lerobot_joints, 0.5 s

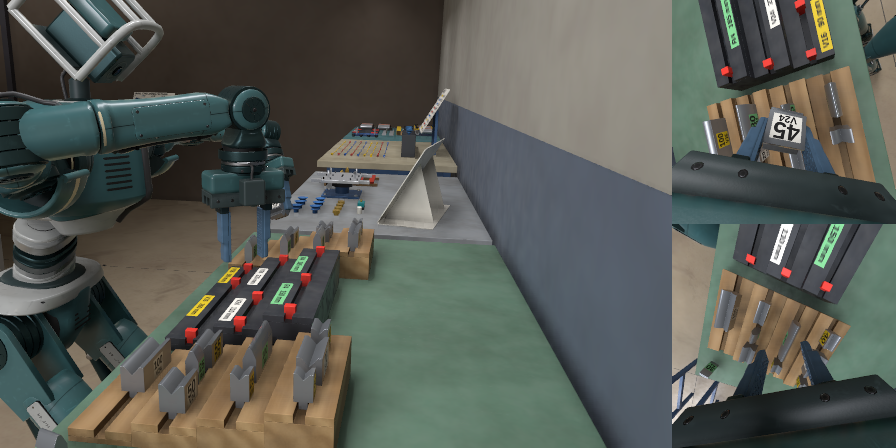R joints 115 59 -103 103 -76 96 -83, 441 -297 221, 0 0 -100, 81 59 0, 46. L joints 96 94 -92 127 -78 69 -89, 363 322 150, 26 -35 -90, -81 42 -40, 45. Torso joints 346. Base. Camera 665 -1099 470, -11 96 -24, 99 11 3
{"right_j1.pos": 115.4, "right_j2.pos": 59.4, "right_j3.pos": -102.8, "right_j4.pos": 103.1, "right_j5.pos": -75.6, "right_j6.pos": 96.0, "right_j7.pos": -82.8, "right_grip.pos": 42, "left_j1.pos": 95.8, "left_j2.pos": 94.4, "left_j3.pos": -92.2, "left_j4.pos": 126.8, "left_j5.pos": -78.3, "left_j6.pos": 69.1, "left_j7.pos": -88.9, "left_grip.pos": 41, "t1.pos": 346.3, "forward.pos": 0.0, "left.pos": 0.0, "turn_left.pos": 0.0}

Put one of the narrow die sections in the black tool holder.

{"right_j1.pos": 113.2, "right_j2.pos": 63.9, "right_j3.pos": -108.3, "right_j4.pos": 99.3, "right_j5.pos": -79.7, "right_j6.pos": 90.9, "right_j7.pos": -74.4, "right_grip.pos": 42, "left_j1.pos": 97.9, "left_j2.pos": 71.3, "left_j3.pos": -92.4, "left_j4.pos": 134.5, "left_j5.pos": -97.2, "left_j6.pos": 71.3, "left_j7.pos": -71.4, "left_grip.pos": 32, "t1.pos": 347.2, "forward.pos": -0.1, "left.pos": -0.1, "turn_left.pos": 0.0}
